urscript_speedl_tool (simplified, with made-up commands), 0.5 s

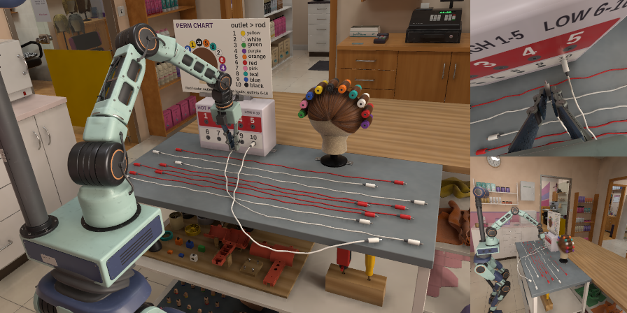R -53 631 1426, 11 97 22, 89 0 -45, 12. Base. Camera 702, -3 43 90, 100 8 0

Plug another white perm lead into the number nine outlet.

speedl(in_tool([0.053, 0.002, 0.013, 0.00, 0.00, 0.00]), a=5)
rq_move(255)
set_base([0.000, 0.000, 0.000])
